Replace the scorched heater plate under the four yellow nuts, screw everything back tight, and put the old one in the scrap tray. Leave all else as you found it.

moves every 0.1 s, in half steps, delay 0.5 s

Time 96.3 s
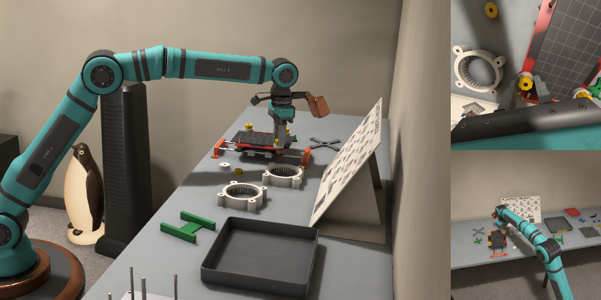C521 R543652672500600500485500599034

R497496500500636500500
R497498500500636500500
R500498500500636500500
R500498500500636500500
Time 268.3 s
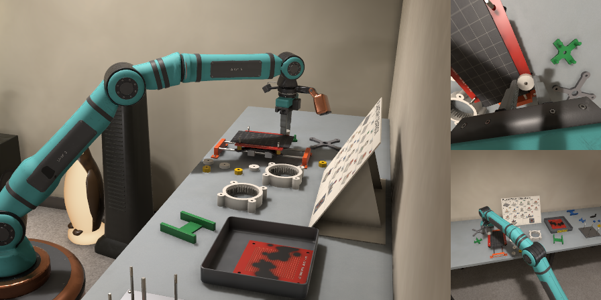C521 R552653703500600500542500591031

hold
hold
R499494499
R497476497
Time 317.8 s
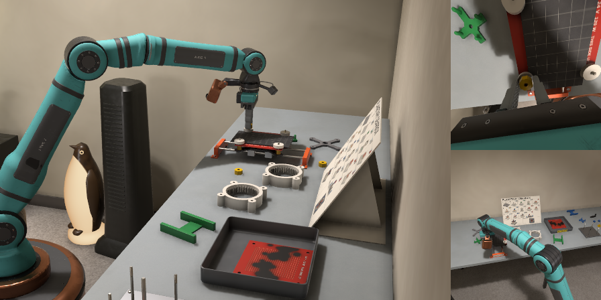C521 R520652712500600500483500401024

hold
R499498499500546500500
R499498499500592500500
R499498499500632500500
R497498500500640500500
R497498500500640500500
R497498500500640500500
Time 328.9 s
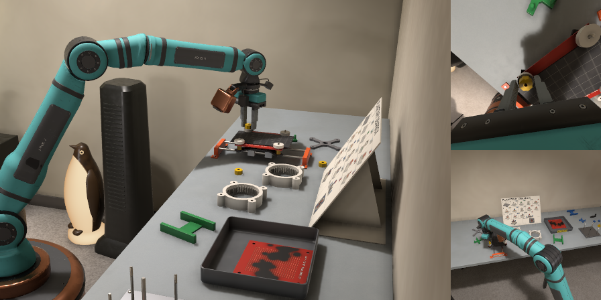C521 R520652712500600500581500441034

R497496500500362497500
R497496500500362497500
R499496499501362499500
R499498499500362500500
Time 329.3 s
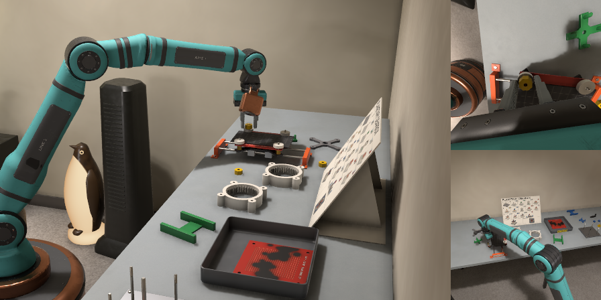C521 R520652712499600500598501518034

R499498499500362500500
R499496499500362500500
R497496497501362499500
R499496499500362500500
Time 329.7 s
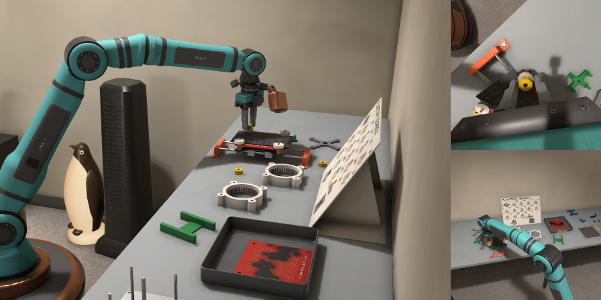C521 R520652712500600500554500584034

R499498499500362500500
R499496499500362500500
R499498499501362501500
R499496499501362501500
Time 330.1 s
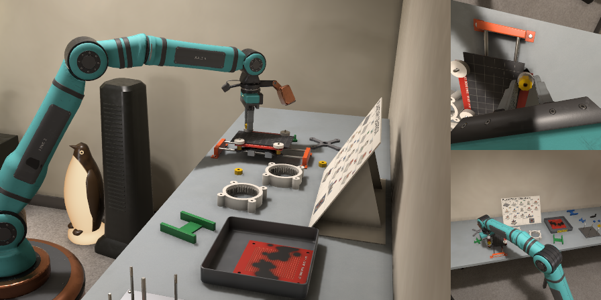C521 R520652712500600500476500597034

R499498499501362501500
R499498499500362500500
R499496499500388500500
R499496499500430500500
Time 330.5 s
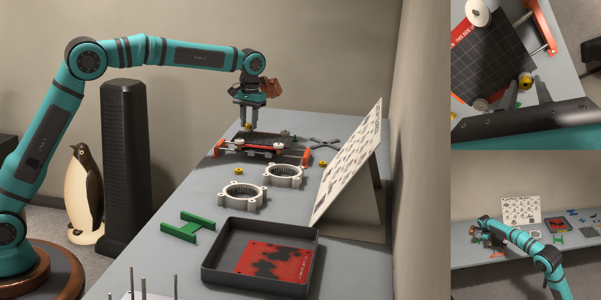C521 R520652712500600499413500549034

R499496499500472500466
hold
hold
hold
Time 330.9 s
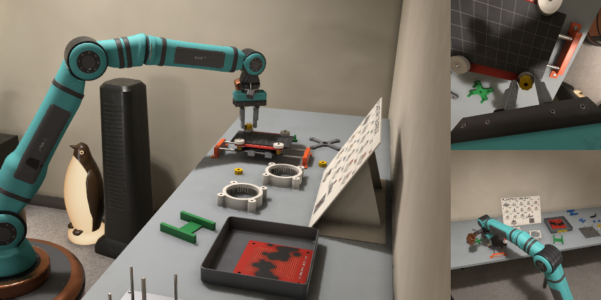C521 R520652712500600500405500469034

hold
R499498499500500500500
hold
hold
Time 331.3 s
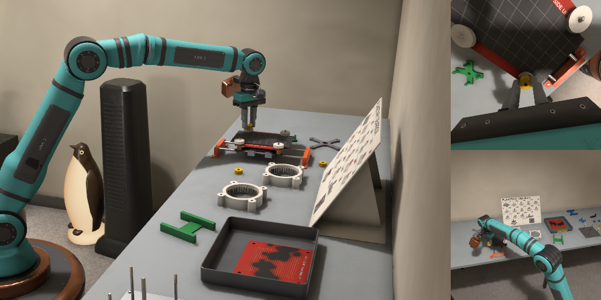C521 R520652712500600500419500442024

R499498499500544500500
R499498499500590500500
R499498499500628500500
R499498499500636500500
R499498499500638500500
R499498499500638500500
R499498499500638500500
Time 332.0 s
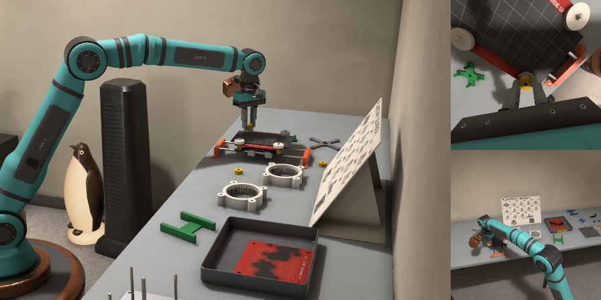C521 R520652712500600500412500452024

R499498499500636500500
R499498499500636500500
R499498499500636500500
R499498499500638500500
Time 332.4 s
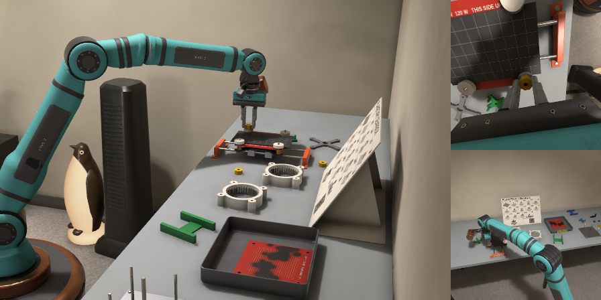C521 R520652712500600500404500529024

R499498499500638500500
R499498499500638500500
R499498499500632500500
R499498499500604500500
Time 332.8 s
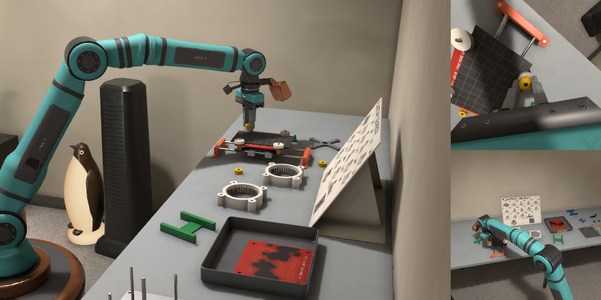C521 R520652712500600500455500589024

R497498500500572500500
R497498500500546500500
R497498500500536500500
R497498500500534500500
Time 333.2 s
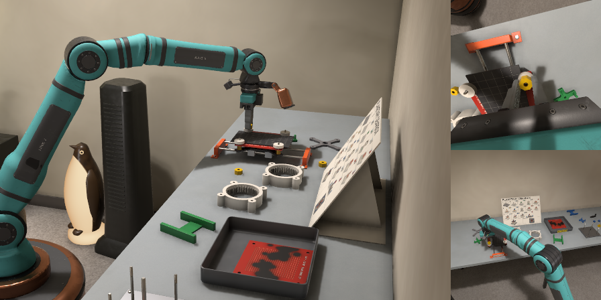C521 R520652712500600500534500594024

R499498499500536500500
R499498499500536500500
R499498499500536500500
R497498500500528500500
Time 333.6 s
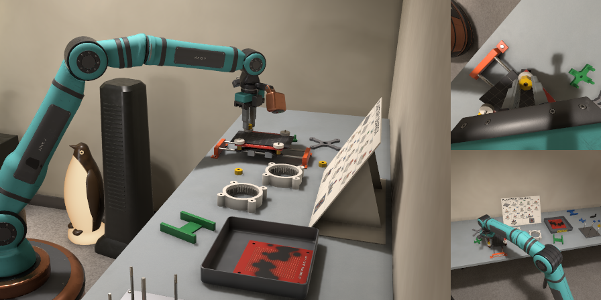C521 R520652712500600500571500571024

R497498500500522500500
R497498500500516500500
R499498499500496500500
hold
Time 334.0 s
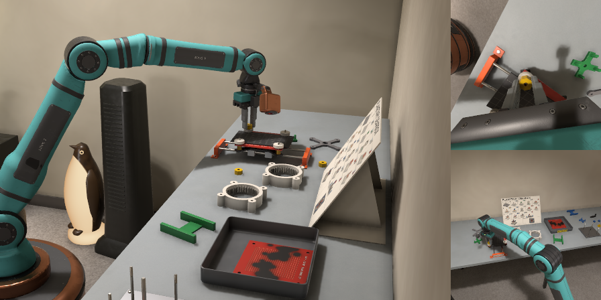C521 R520652712500600500583500555024

hold
hold
hold
R499498499500496500516
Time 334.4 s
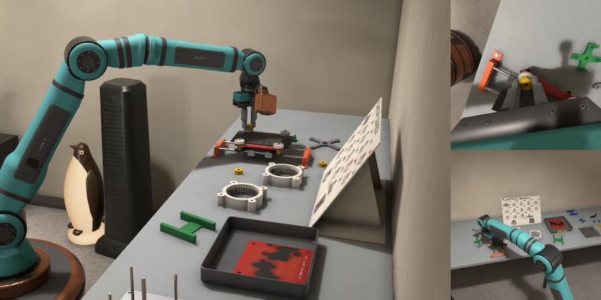C521 R520652712500600500589500546024

hold
hold
hold
R500488497500488500500
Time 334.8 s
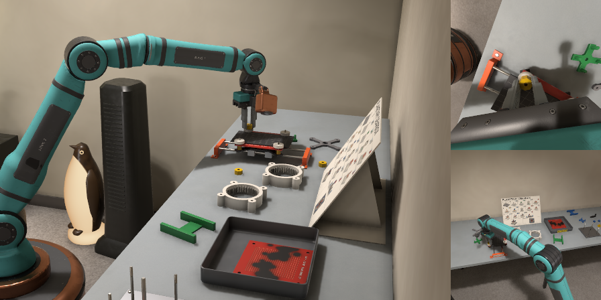C521 R520652712500600500588500548024

R505470494500468500500
R522458482500440500500
R549460461501410499500
R573472440500390500500
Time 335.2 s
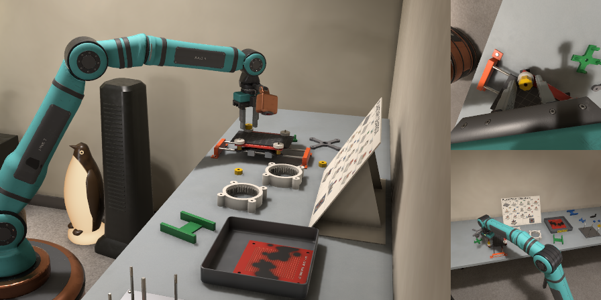C521 R520652712500600500587500549040

R594484423500378500500
R602492420500376500500
R606496415501376499500
R606498415501376499500
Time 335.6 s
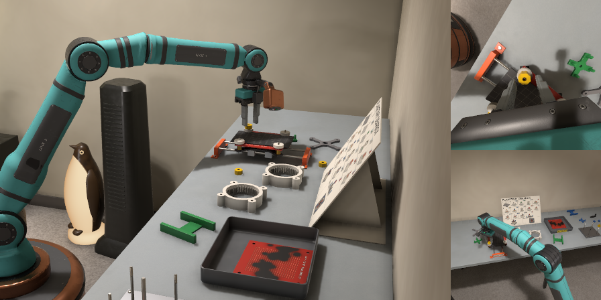C521 R522648711500600500574501567040

R606498415501374499500
R607498414500374500500
R607498414500374500500
R606500415500376500500
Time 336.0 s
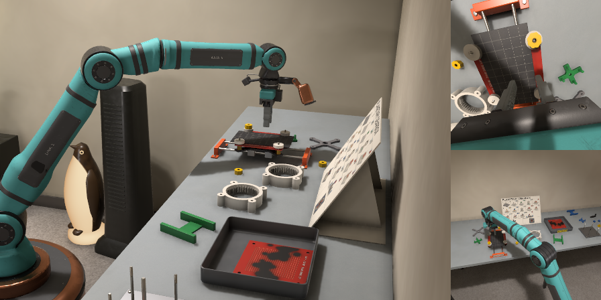C521 R538645699499600500513500599040

R602510423500374500500
R595534440500372500500
R577564459500382500500
R554588482500408500500
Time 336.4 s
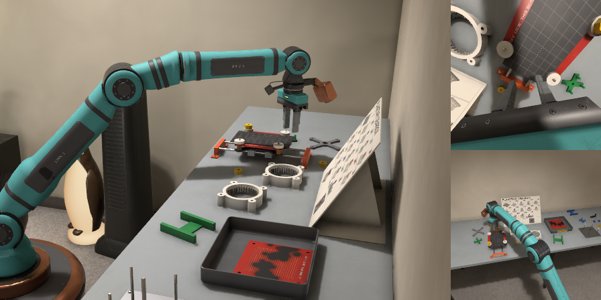C521 R556645684500600500443500582040

R531590496500440500500
R514574502
R506550503
hold
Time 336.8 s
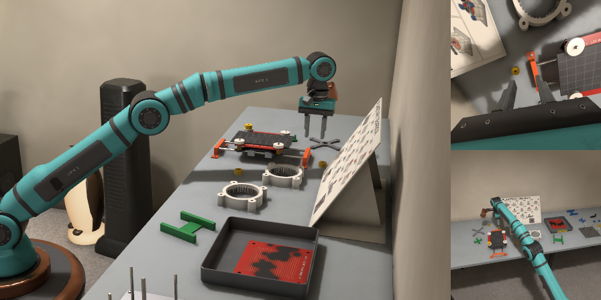C521 R574648672500600500402500522040

hold
R496498502
hold
hold
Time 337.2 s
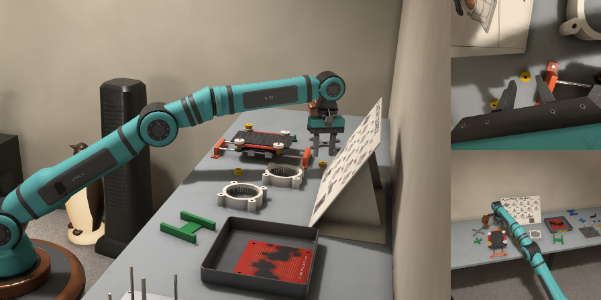C521 R580663671500600500401500487040

hold
hold
hold
R496496502
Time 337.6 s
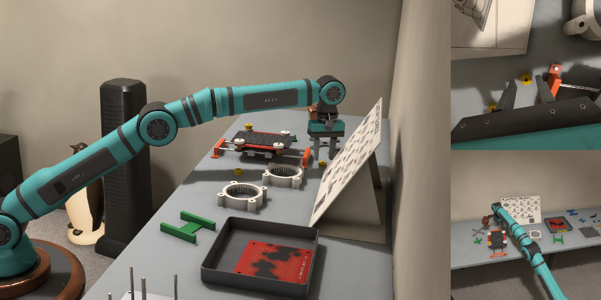C521 R581665670500600500401500487040

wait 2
R496504502
R496512502
R496520502499502499500
R497524503
R499522501
R499516501
hold
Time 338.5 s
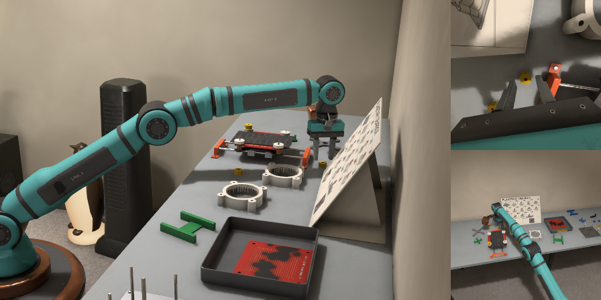C521 R580666671500600500401500487040

R497500500
hold
R497498500500500500480
hold
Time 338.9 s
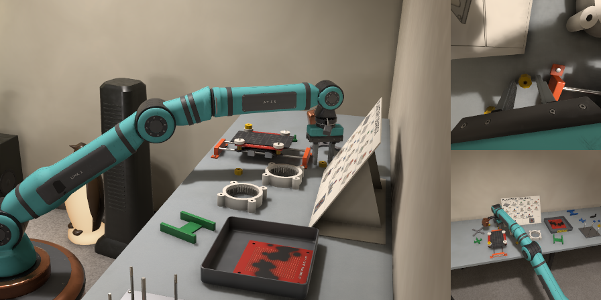C521 R580670671500600500401500488040

hold
hold
hold
R497498500500500500494
hold
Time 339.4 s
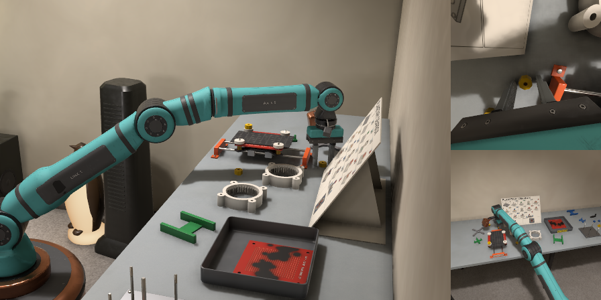C521 R580671671500600500401500488036

hold
R497480500
R497458500500498500500
R490422499500486500500
R480398498500468500500
R462386498500438500500
R442390499500414500500
R424420501500406500500
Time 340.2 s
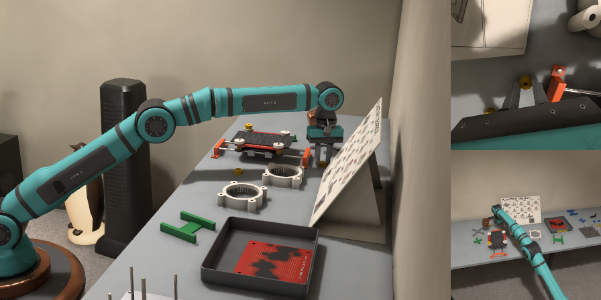C521 R580670671500600500401500488024

R408452503500412500500
R400480504500416500500
R384492506500408500500
R374496508500402500500
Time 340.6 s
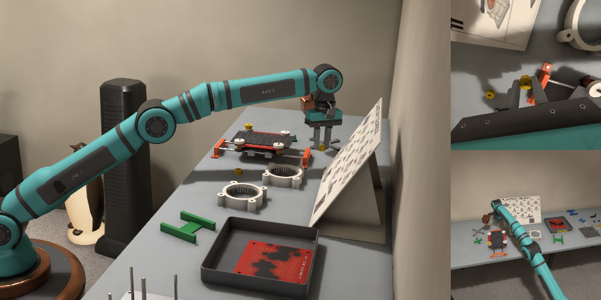C521 R577654671500600500406500466024

R384502509500412500500
R411510506499434501500
R449518503499462501500
R477518501
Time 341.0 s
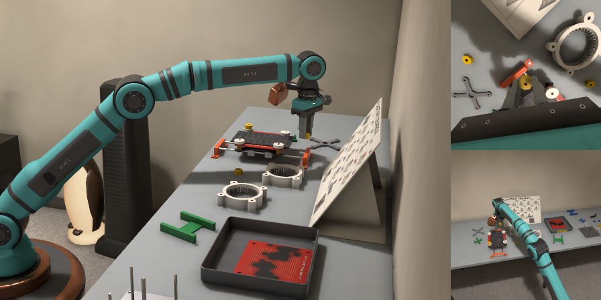C521 R562646671501600500436500423024

hold
R497500500
hold
hold
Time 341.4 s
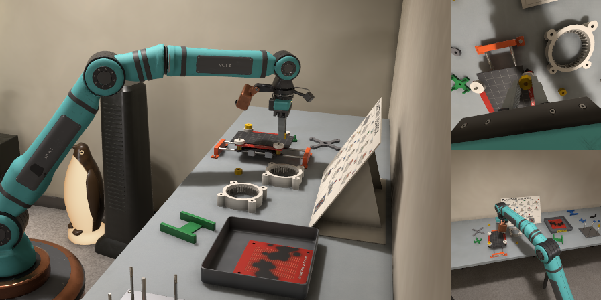C521 R544647672501600500480500402024

hold
R497500500
R499502499
R499504499
R499506499
R497510500
R497510500
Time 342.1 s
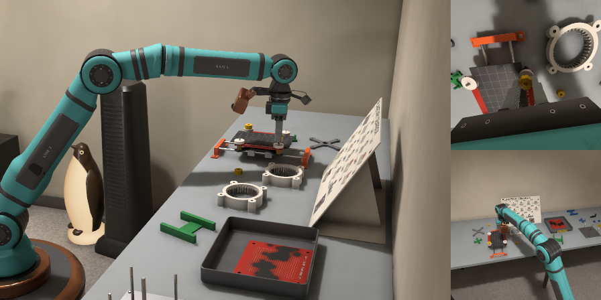C521 R543649672500600500484500401024

hold
hold
R497502500500546500500
R497502500500592500500
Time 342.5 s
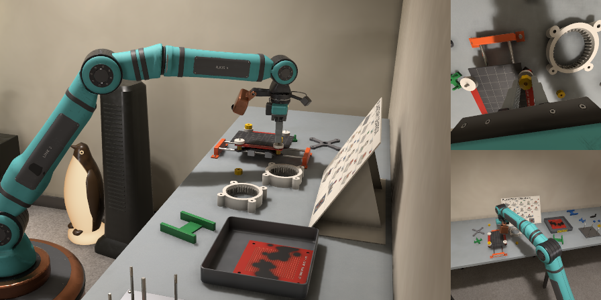C521 R543650672500600500484500401024

R497502500500628500500
R497502500500638500500
R497502500500640500500
R497502500500640500500
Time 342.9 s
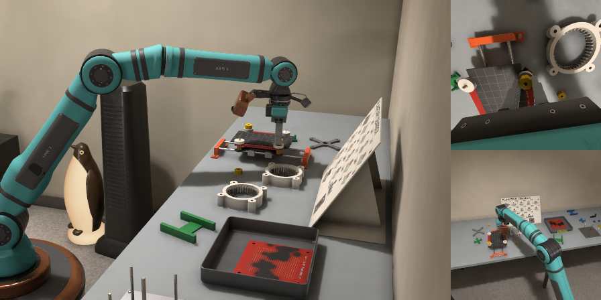C521 R543651672500600500484500401024

R497502500500640500500
R496502499500640500500
R494502500500642500500
R494502500500640500500
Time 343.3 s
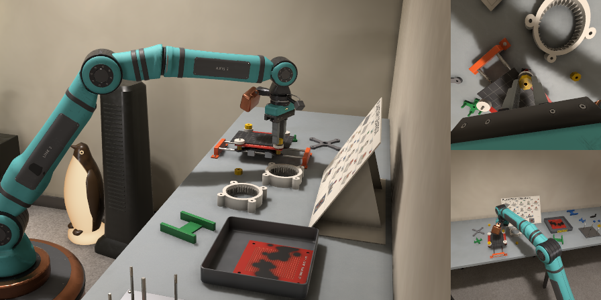C521 R543651672500600500431500428024

R494502500500640500500
R494502500500640500500
R493502499500642500500
R493502499500642500500
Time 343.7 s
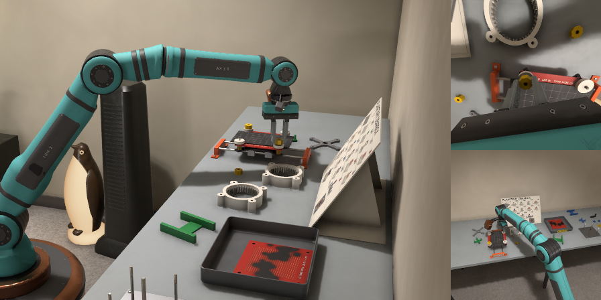C521 R543651672500600500400500502024

R492502500500640500500
R493502502500640500500
R493502502501640501500
R493502502501640501500
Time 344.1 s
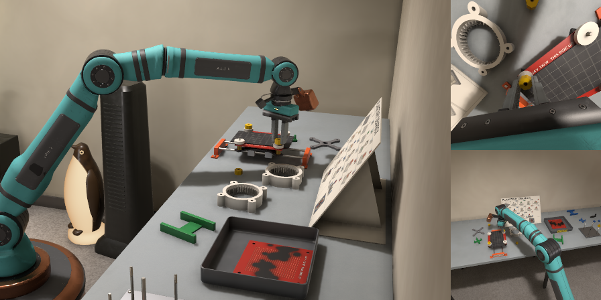C521 R543651672500600500433500574024

R493502502501640501500
R493502502500640503500
R494502503500640503500
R493502505501640501500
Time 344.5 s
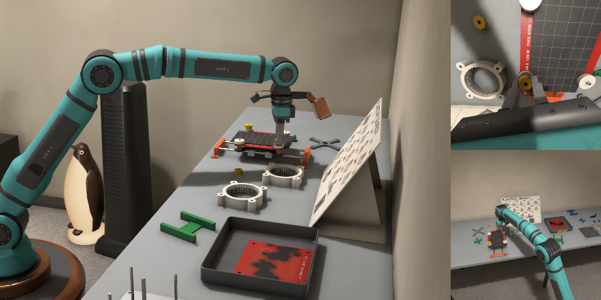C521 R543651672500600500509500600024

R493502505501640501500
R494502503501640501500
R494502503503640503500
R496502504501642501500
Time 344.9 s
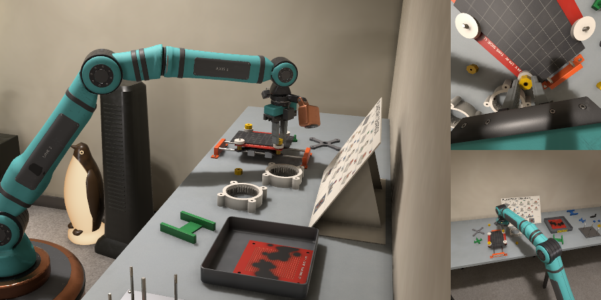C521 R543651671501600500579499561024

R496502504503640500500
R496502504503616500500
R496502504503580500500
R497500503503544500500
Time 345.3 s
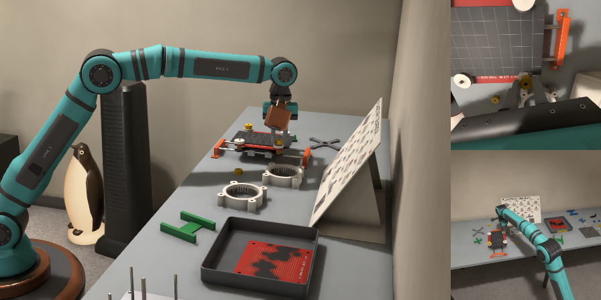C521 R543651671501600499599499483024

R497498503501520501510
hold
R497498503501500501500
R497496500501468499500
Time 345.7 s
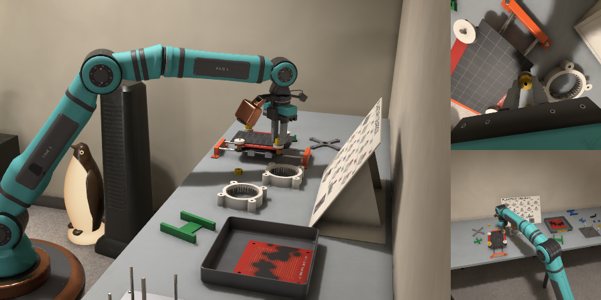C521 R543651671501600499557499418024

R497496500501424499500
R497496500500384500500
R497496500500368500500
R499498501500364500500
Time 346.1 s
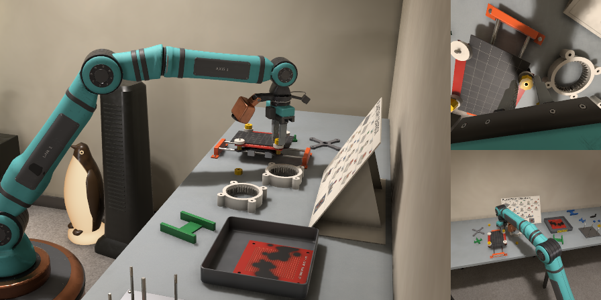C521 R543652672500600500540500408034

R497498500500364500500
R497496500499364499500
R497498500499364499500
R497496500501364499500
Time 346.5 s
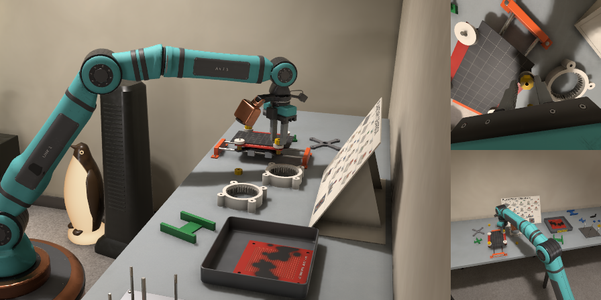C521 R542651672500600500568500427034

R497498500501364499500
R499496499501364499500
R497496500499364499500
R499496501499364499500
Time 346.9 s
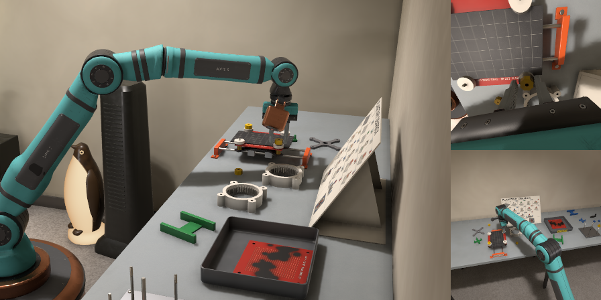C521 R543652672499600500600501498034

R499498501500364500500
R499498501500364500500
R499498499500364500500
R497496500501364499500
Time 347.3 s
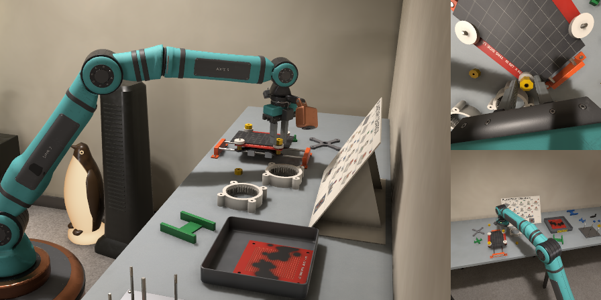C521 R543652672499600501570500571034

R497496500501364501500
R497496500501364501500
R499498499500364500500
R499498499500364500500
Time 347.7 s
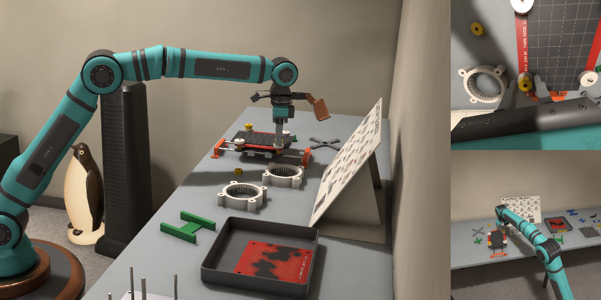C521 R543651672499600500498500600034

R499496499500364500500
R499496501500364500500
R499498501501364501500
R497498500501364501500
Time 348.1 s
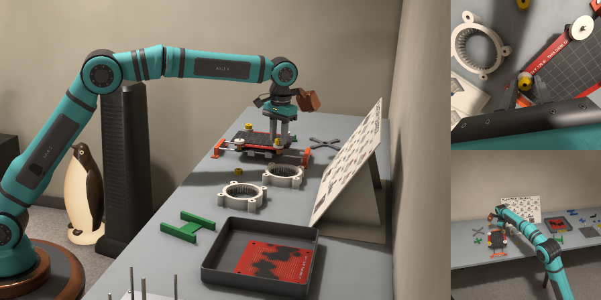C521 R543651672499600499426500567034

R499498499500364500500
R499498499500364500500
R499496501500384500500
R499496501499426501500
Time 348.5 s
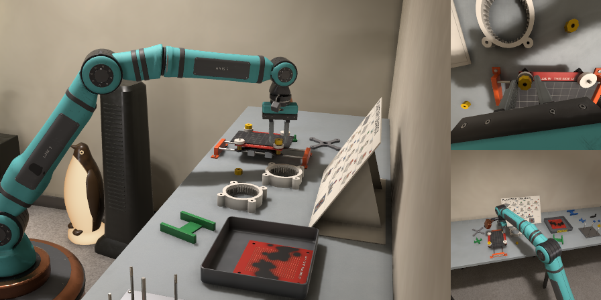C521 R543651672500600499400500494034

R499498501500468500486
hold
R497498500500500500500
hold
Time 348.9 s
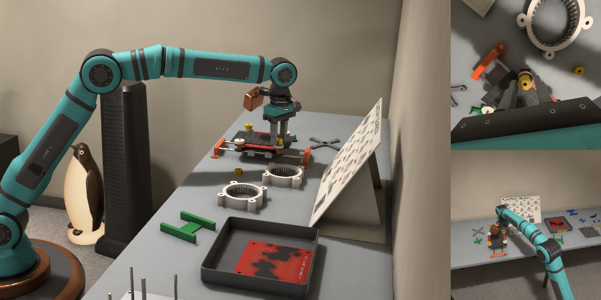C521 R543651672501600500436500424034

hold
R497496500500500500494
hold
hold
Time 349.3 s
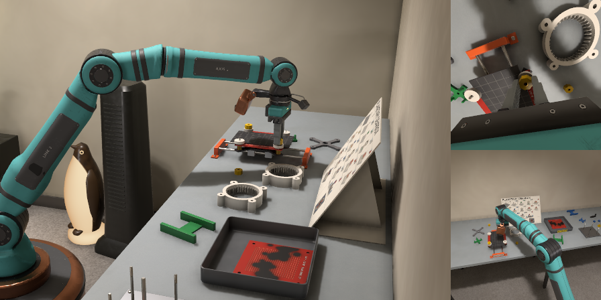C521 R543651672500600500464500407024

R497496500500546500500
R497496500500592500500
R497496500500632500500
R497496500500640500500
R497498500500642500500
R497498500500642500500
R496498499500642500500
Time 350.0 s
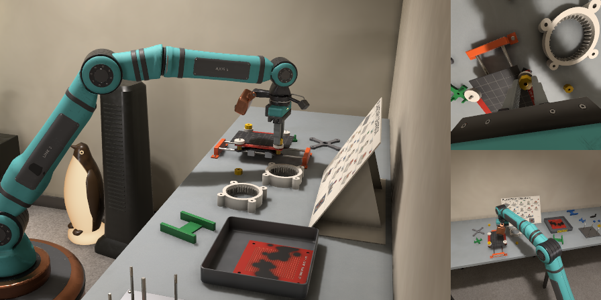C521 R543651672500600500460500408024

R496498499500642500500
R496498499500642500500
R494498500500642500500
R493498499500640500500
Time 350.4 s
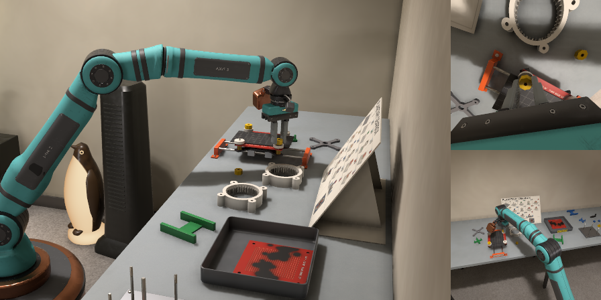C521 R543652672500600500407500463024

R493498499500640500500
R493498499500642500500
R492498500500642500500
R492498500501642501500
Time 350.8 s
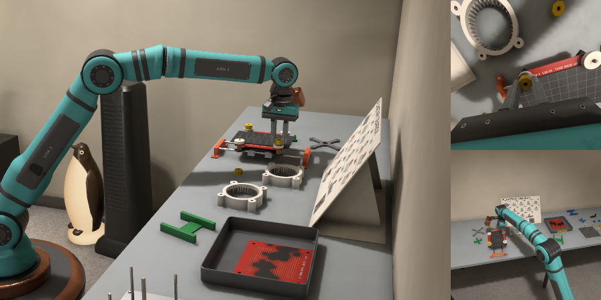C521 R543652672500600500410500544024

R493498502501642501500
R493498502501642501500
R493498502500642503500
R492498503501640501500
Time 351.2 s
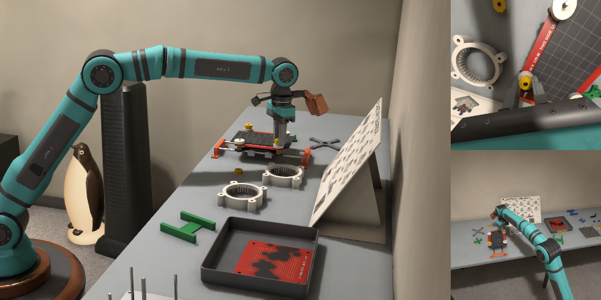C521 R543652672500600500472500596024

R493498505501642501500
R493498505501642501500
R493498505501642501500
R494498503501640501500
